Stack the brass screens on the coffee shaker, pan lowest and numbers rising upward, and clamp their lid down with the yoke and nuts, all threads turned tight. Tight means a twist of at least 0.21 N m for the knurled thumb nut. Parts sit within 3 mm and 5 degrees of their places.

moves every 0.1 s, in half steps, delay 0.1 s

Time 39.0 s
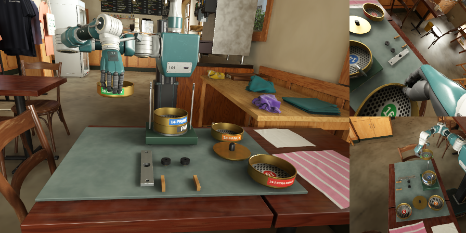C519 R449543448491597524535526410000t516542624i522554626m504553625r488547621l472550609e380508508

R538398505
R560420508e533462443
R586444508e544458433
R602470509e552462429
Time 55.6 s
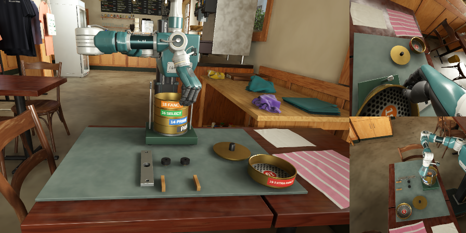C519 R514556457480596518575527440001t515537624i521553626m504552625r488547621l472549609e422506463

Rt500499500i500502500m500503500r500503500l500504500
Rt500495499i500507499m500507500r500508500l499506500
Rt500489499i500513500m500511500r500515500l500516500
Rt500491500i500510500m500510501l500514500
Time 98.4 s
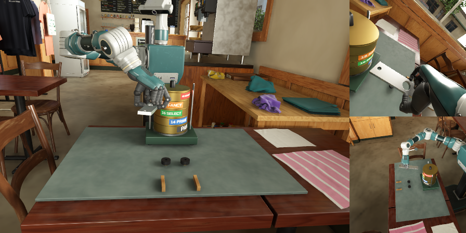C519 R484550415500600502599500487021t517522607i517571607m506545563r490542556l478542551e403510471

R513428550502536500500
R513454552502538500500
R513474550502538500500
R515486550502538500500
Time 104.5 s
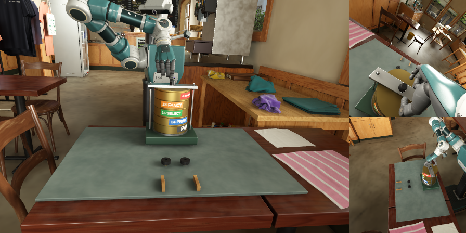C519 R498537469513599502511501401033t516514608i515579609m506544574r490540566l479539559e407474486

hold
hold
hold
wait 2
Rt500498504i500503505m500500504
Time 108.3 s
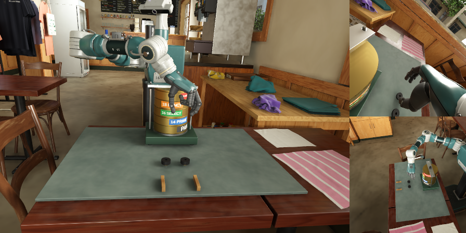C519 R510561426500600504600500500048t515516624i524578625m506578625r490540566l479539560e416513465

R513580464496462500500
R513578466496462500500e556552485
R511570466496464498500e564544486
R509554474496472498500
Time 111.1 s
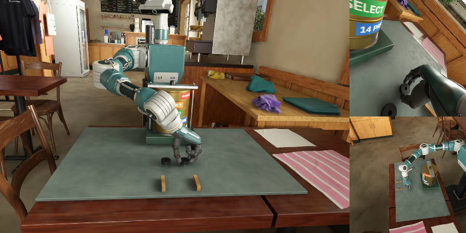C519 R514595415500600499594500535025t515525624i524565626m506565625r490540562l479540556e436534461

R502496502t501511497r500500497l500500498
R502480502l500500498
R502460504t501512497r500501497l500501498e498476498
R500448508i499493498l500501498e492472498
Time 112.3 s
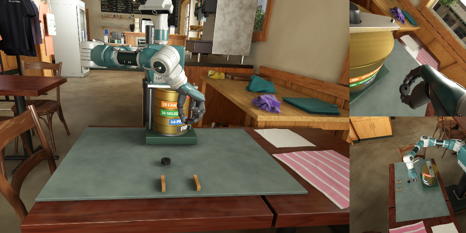C519 R516562432500600499593501536025t515525624i524565626m506565625r490542556l478542551e425517462

R510414566e488452510
R510416568e492456510
R510422572e492458512
R512426578
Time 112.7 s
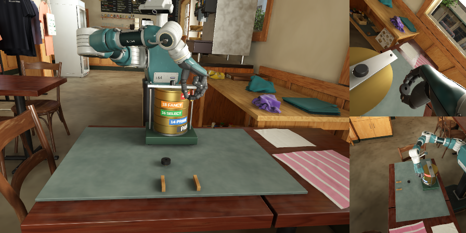C519 R518542449500600499593501536025t515526624i524565626m506565625r490543556l478542551e421504465

R514432582
R514440584
R512448582
R508462566e500466512
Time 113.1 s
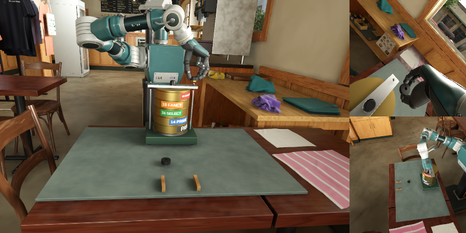C519 R520530464500600499593501536025t515526624i524565626m506565625r490543556l478542551e421498467

R507476546e500476508
R505490524
hold
hold
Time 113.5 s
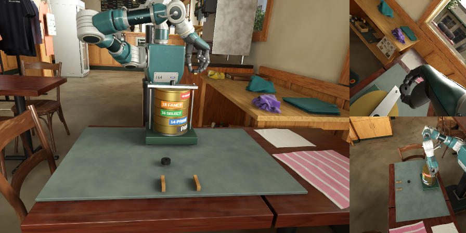C519 R521525472500600499593501536025t515526624i524565626m506565625r490543556l478542551e421493468

hold
R500518502502500502500
R498536502
R500540500
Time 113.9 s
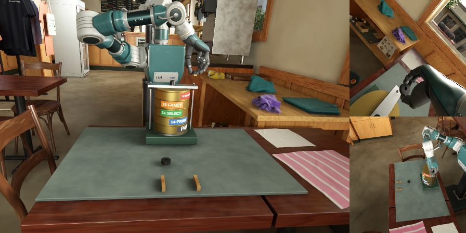C519 R521528472499600500593501536025t515526624i524565626m506565625r490543556l478542551e421494468

R500532500
R500526504
R502520504
R502512502
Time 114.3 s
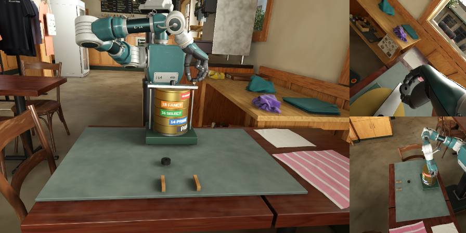C519 R521535472499600500593501536025t515526624i524565626m506565625r490543556l478542551e420498467

hold
hold
R500500504500512500500
R498500504500528500500e480480513
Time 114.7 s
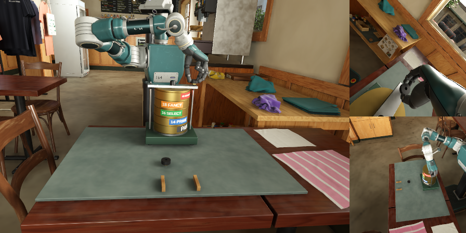C519 R521536472499600500595501533024t514526624i524565626m506565625r490543556l478542551e419498467

R498500504498556500500
R498500504498580500500
R498500504498592500500e485424542
R498500502498592500500
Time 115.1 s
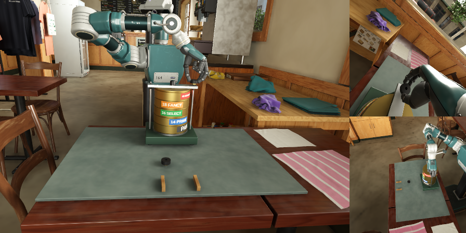C519 R521536472500600500598500482024t513527624i524565626m506566625r490543556l478542551e415486474

R498500502498592500500
R498500502498594500500e543418543
R498500502498598502500
R498498502498600502500e581424546
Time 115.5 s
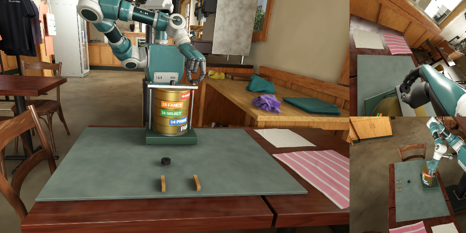C519 R521536472500600501571500430024t515527624i524566626m506566626r490543556l478542551e420473480

R498498502498604500500t501511497i498489497m500492497
R498498502498606500500e601446545
R498498502498588502500t500507498i499494498m500495498
Rt500502500i500499500m500499500
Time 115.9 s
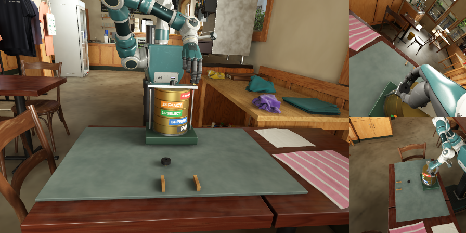C519 R521536472501600501504501400024t515526624i524566626m506565625r490543556l478542551e438460490

R498498504500492502500t499500500i500502500m500502500
R496498504500444500500t500499500i500502500m500502500
R498500502502412500500t500499500i500502500m500503500e413538466
R500500502502398500500t500498500i500502500m500503500
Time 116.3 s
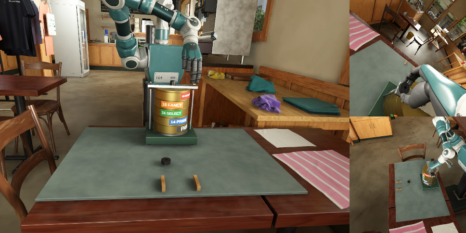C519 R520536472500600501519501402028t515525624i525569626m506567625r490543556l478542551e439459490

R504500504500398500500t500496500i499506500m500506500r500499502l500499502
R504502504500400500500i499505499r500499504l501498503e423572458
R504500504500402500500i499503499r500497505l501498506e437584454
R504500504500404498500i500500499r500499506l500500504e453610443
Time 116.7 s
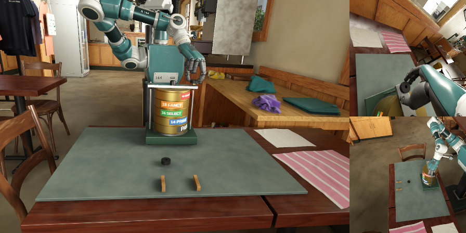C519 R520536472498600501580502440037t515522624i524574626m506573625r490542559l478540553e421472481

R502500502502406498500i500498500l500500503
R502500500502404498500r500501504l500500502
R504498502502402498500r500500502
R504500504502402500500r500500502
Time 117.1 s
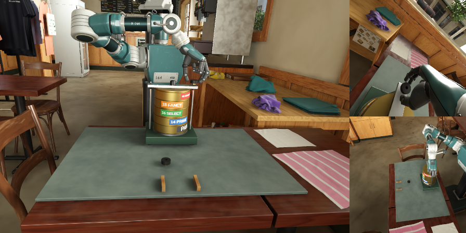C519 R520536472499600500600501507038t515521624i524573625m506573625r490541564l478540558e415493471

R504500504500400500500l500500501e555556467
R502500502500398500500
R502498502500398500500e583532478
R502500504502400500500
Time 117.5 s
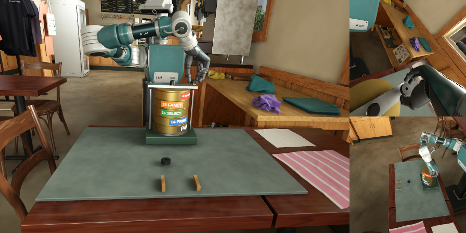C519 R520536472500600499569501572037t515521624i524573625m506573625r490541566l478540559e427505463

R502500504500400500500l501499501e596512490
R502498502500398502500
R502498504500402502500t500502500i500498500m501497500e590490506
R502500504500434502500t500505500i500495500m501495500e558478509
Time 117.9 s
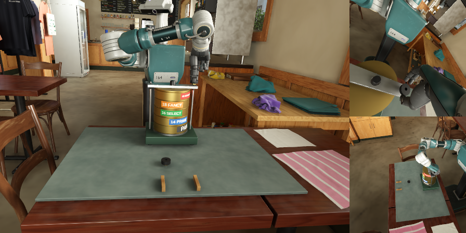C519 R521536472501600500502500600037t515521624i524573625m506573625r490541566l479539560e446509461

R500498502498470502500i500495500m500495500
R500498502498490502500t500499500i500495500m500495500
Rt500499500i500495500m500495500
R502500504i500495500m500495500
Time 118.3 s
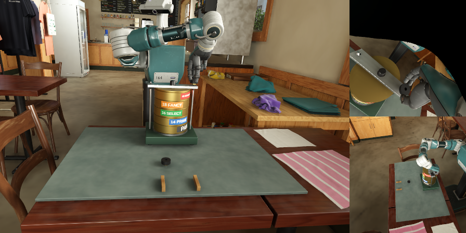C519 R521536472500600500479500598031t515522625i524567625m506567625r490541566l479539560e453506462

Ri500495500m500494500
Ri500499500m500494500
Rt500506499i499498499m500498499
R502500500498520500500t501512498i499496499m500497498r500500498l500501498e482494500
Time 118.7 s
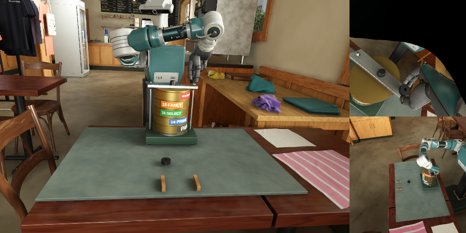C519 R521536472500600500479500598028t515521625i524564626m507563626r490541566l479539560e453506463

R500502500498560500500t501517497i499493498m499495497r500500497l501500497
R500500502500590500500t501515497i499492498m499493497e420496496
R500500502500602498500t502515496i499491497m499491496r500500497l501500497
R500502502498604500500r500500497e402484509
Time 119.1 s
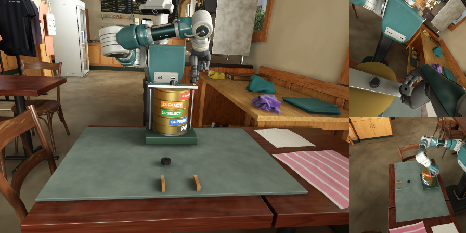C519 R521536472500600499535501594025t513524624i524563625m506564626r490541563l479539557e439504462

R500500502498604500500t504515497l500500498
R498500502500604498500i498492498r500500497l500500498e411470524
R498502500500604498500
R498502502498602500500t505514497r500501497l500501498e437440538
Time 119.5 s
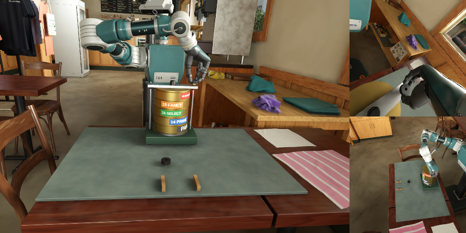C519 R521536472499600500586501551024t513525624i524563625m506565625r490540560l479539554e424500465

R498500502498598500500
R496500502498596500500
R496502502498594500500i498490497m500490497r500501498l500501498e495414552
R496500504498592500500
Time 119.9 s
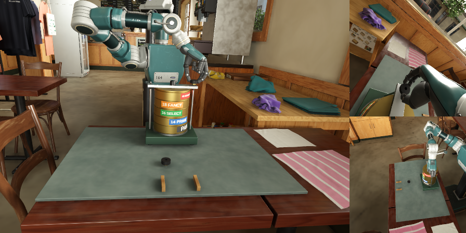C519 R521536472499600501598501482025t514525624i524565626m506565625r490541558l479540553e415486474

R496500504498592500500
R496500504498594502500t503512497i498488496r499501499l500501500e555416551
R496500504498596502500
R498500504498600502500e591428554
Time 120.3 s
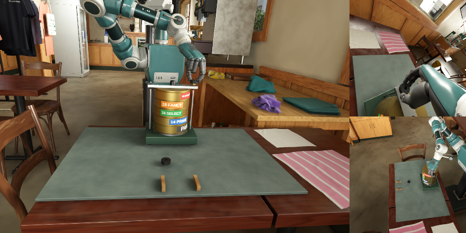C519 R521536472500600501565501424025t516526624i524566626m506565626r490542556l478542551e422467485

R498498504498604502500
R498498506498604502500t500511497i498489497e601470529
R498498506498572502500t500505499i499495499m500496499
R498500504498524502500t499500500i500501500m500501500
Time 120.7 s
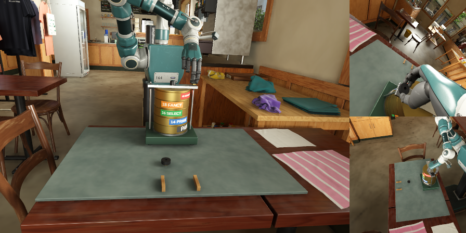C519 R521536472501600501498501400025t517525624i524565626m506564626r490543556l478542551e441456494

R498500506500472502500t500499500m500502500
R498500504502428502500t500499500i500502500m500502500
R500502502502404502500t500498500i500501500m500502500
R502502504500398500500t500496500i500502500m500504500e405560452
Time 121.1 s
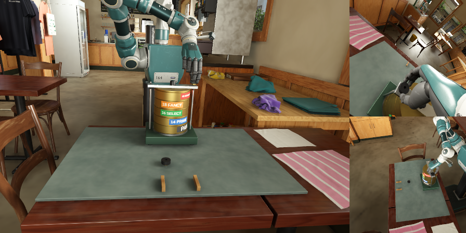C519 R520536472500600501527501404029t516523624i524569626m506566626r490543556l478542551e437459491

R504502506500400500500i499505499m500507499r500500503l501498503
R504502506500402500500t499498500i499505499r500499504l500499503
R504500502502404500500t499500500r500498507l501498505e441602442
R502500502502406498500i500501500r500499504l500499503e459614441
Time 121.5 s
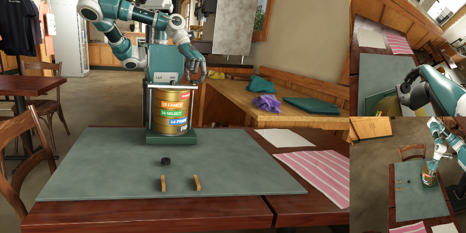C519 R521536472499600500589501454039t516520624i523574625m506573625r490541560l478540554e417478478

R502502502502406498500i500499500r500500504l500500502
R502500502502408500500m501500500r500500502l500500502
R504500504500406500500r500500502
R504500504500402500500r500500502e541562465
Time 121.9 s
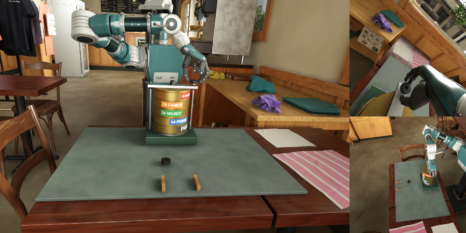C519 R520536472499600500599501512038t515521624i523574625m506573625r490541564l478540557e416493470

R502500504502400500500r500500502l501500502
R502498504502400500500
R502500502500398500500r500499501e585528480
R502500502500398500500l500499501
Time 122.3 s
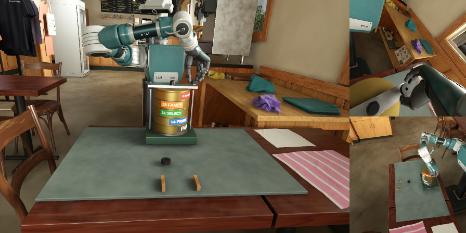C519 R520536472500600500565500576038t515521624i523573625m507573625r490541566l479540559e428505463

R502498504500400502500e598510493
R502498504500400502500
R502498504500410502500t500504500i500496500m500496500e580488508
R502500502498444502500t500505500i500495500m500495500
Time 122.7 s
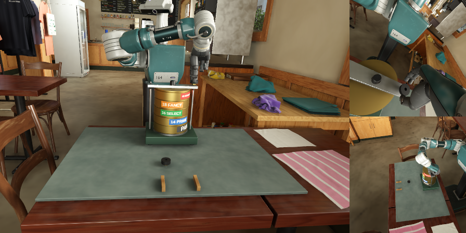C519 R521536472501600501490499599037t515521624i523573625m507573625r490540566l478539560e451507462

R500498502498476502500i500495500
Rt500499500i500495500m500495500
Rt500499500i500495500m500495500
R502500504498500502500i500495500m500495500
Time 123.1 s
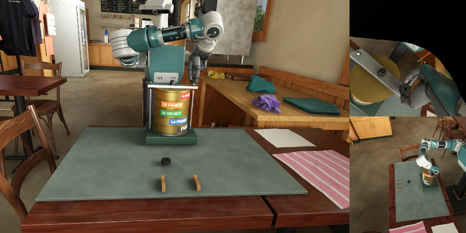C519 R520536472501600500479500598029t515522625i523566625m507566625r490540566l478539560e453506462

Ri500495500m500495500
R502500502498514500500t500503499i500499499m500499499
R502500502498552500500t500510498i500497499m499498499r500500498l501501498
R500502500500586500500t501515497i499495498m499496498r500500497e422494496
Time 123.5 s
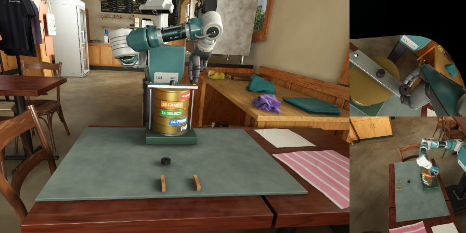C519 R521536472500600499488501599027t515522624i524564625m507564625r490540566l478539560e452506462

R500500502500600500500t502515497i499493498m499494498l501501497
R500500502498602500500t503514497i499492498m500493497r500500497l501500497
R500500502498604498500r500500497e404482514
R498500502500604498500l500500498
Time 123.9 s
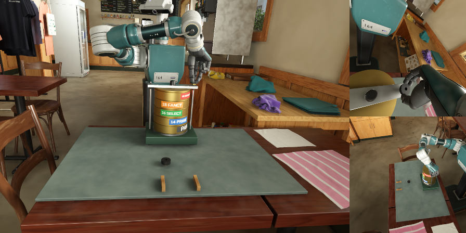C519 R521536472499600499557501582025t513525624i524564625m506564625r490540563l479540556e435505462

R498500502500604498500t504514497r500500497l500500498e417460530
R498502502498602500500
R498500504498600500500i498491497m500492497r500501497l500501498
R498500504498596500500e469426543
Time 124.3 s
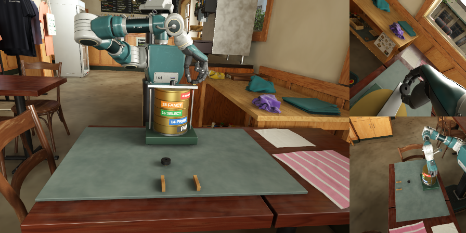C519 R521536472499600500598501520025t514526624i524565625m506565625r490540560l479540554e418496468

R496500504498592500500t504512497r500501498l500501498
R496500504498590500500
R496500504498592500500e529416547
R498500504498594500500i498489497m499491497r500501499l500501499
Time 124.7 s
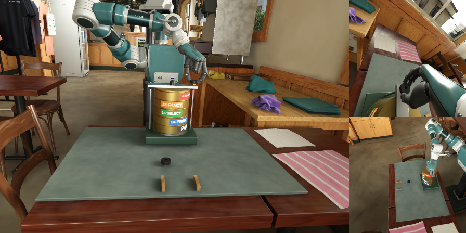C519 R521536472500600501589500455025t515526624i524566625m506565625r490541557l478541552e416480477

R498500504498596502500
R498498504498600502500e587426546
R498498504498604502500t501510498m500491497r500501499
R498498504498606502500e607448549
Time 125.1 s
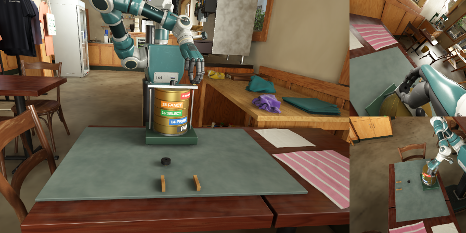C519 R521536472501600501528501404024t517526624i524566626m506564625r490542556l478542551e434460489

R498498504498580502500t500506499i499494499m500496499
Rt500501500i500501500m500501500r500499500
R498498504500482502500t500500499m500502500
R498500504500436502500t500499500i500502500m500502500
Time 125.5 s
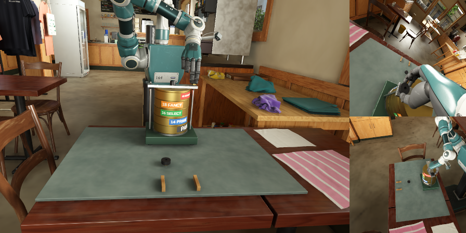C519 R521536472500600501500501400027t517525624i524568626m506566626r490541556l478542551e442457493

R500500502500408502500t500498500i500502500m500502500e411540460
R502502502500400500500t500497500i500502500m500503500
R502502504502400500500t499497500i500505499m500506499r500500503l501498502e411566456
R502502504502402500500i499504499r500499504l501498503
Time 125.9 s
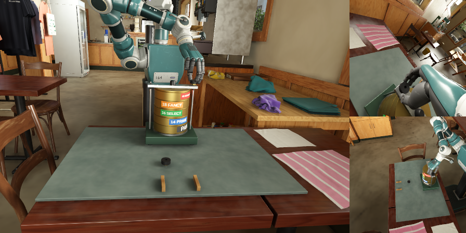C519 R520536472499600501558501418032t517523624i525571626m506569626r490541556l478542551e428464486

R504500504500404500500t498498500i499502499m500503500r500499507l501498506e439594446
R504500502500406500500l500499505e458612439
R502502500502406500500i500499500r500500504
R502502502502408500500l500500502
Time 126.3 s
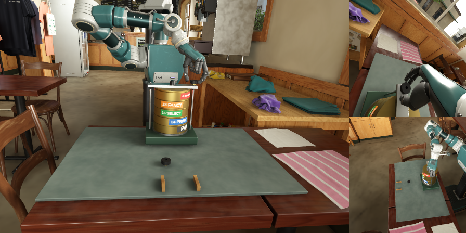C519 R520536472499600500597501475038t515521624i524574625m506573625r490540563l479539557e416483475

R504500504502408498500r500500502l500500502
R504500504502404500500
R502500504502400500500e557554467
R502500504500398500500
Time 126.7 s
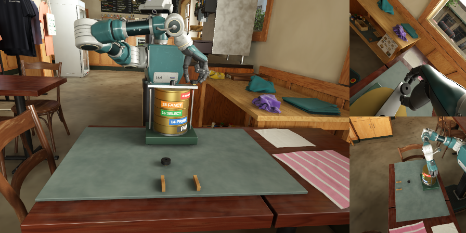C519 R520536472499600500586501551038t515521624i524573625m506573625r490540565l478539559e423502465

R502498504500398500500e583530478
R502498504500398502500
R502498504500398502500e594512492
R502500504500400502500
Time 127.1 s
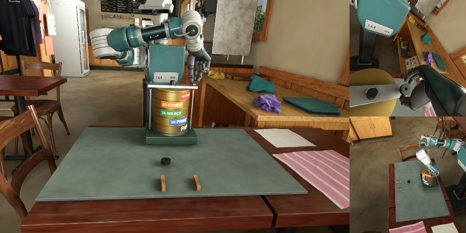C519 R520536472501600499536500593038t515521624i524573625m506573625r490540566l478539559e436507462

R502500504500406502500t500502500i500498500m500497500e586492506
R502500502500436502500t500504500i500496500m500495500
R500498502498470502500m500495500
Rt500499500i500496500m500495500
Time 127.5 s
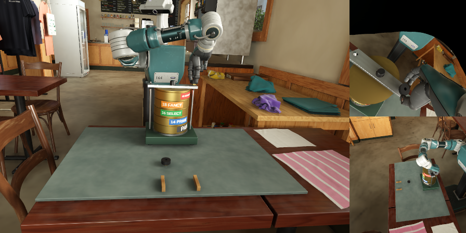C519 R521536472501600501481500598033t515522624i524570625m506569625r490540566l478539559e452507462

Ri500496500m500495500
Rm501495500
Ri500496500m501495500
Ri500496500m500500499
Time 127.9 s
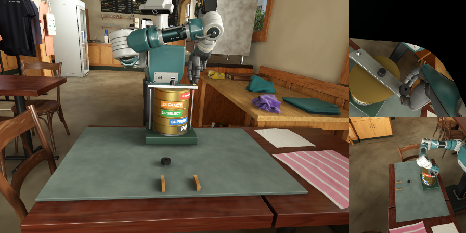C519 R520536472501600500479500598030t515521624i524566625m506564626r490540566l478539559e453507462

hold
R502500502500508502500
R502500502500542500500t500506499m500495499e466494497
R502500502498580500500t501510499i499497499m500493499r500500497l501500497
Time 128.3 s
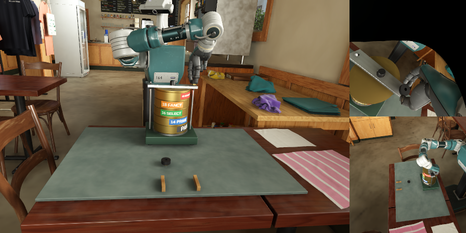C519 R521536472500600500492500600028t515521624i524564625m506564625r490540566l478539559e450506462

R498500502498600500500e408490500
R500500502500604500500t501509499i499496499m500494498
R500500502500604498500t502510498m500493497r500500497l501501497
R498500500498604498500t503511498i499495499m500492497e407474520
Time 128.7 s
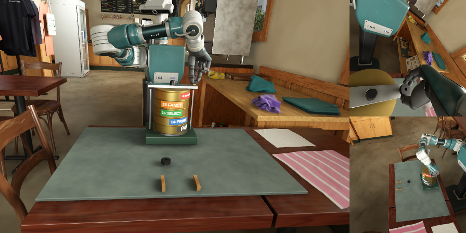C519 R521536472499600499562501579025t514524624i524564625m506564625r491540562l479539556e431504463

R498502502498604500500t503512497i499494498m499491496r500500497
R498502502500602500500r499500497l500500498e429448534
R496500502500600498500l500500498
R496500502498598500500r500501497l500500498
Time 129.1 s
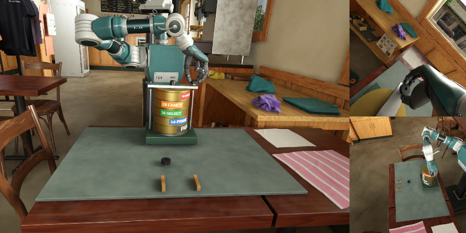C519 R521536472499600500599501515024t515525624i524565625m505564625r490540559l479540553e417493470

R496500504498594500500
R496500504498592500500t502509498i499492497m500489496l500501499e507416548
R496500504498592500500
R496500504498592502500t501509498r499501499l500501499
